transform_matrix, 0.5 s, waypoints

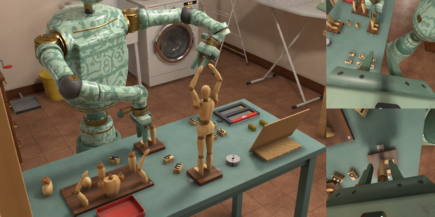R 449 -91 73, 2 0 -100, -96 30 -2, 44. L 456 281 276, -15 -69 -71, -97 25 -3, 41. Base. Camera 1588 -1140 1049, -61 63 -48, 74 67 -4
right matrix: -0.295 -0.955 0.018 0.449 -0.955 0.295 0.004 -0.091 -0.009 -0.016 -1.000 0.073; gripper: 0.044
left matrix: -0.202 -0.968 -0.152 0.456 -0.683 0.250 -0.686 0.281 0.702 -0.035 -0.711 0.276; gripper: 0.041
base: 0.000 0.000 0.000

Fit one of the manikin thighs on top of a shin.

right matrix: -0.304 -0.952 0.015 0.489 -0.953 0.304 -0.005 -0.172 0.000 -0.015 -1.000 0.125; gripper: 0.051
left matrix: -0.202 -0.968 -0.152 0.456 -0.684 0.250 -0.686 0.281 0.701 -0.035 -0.712 0.276
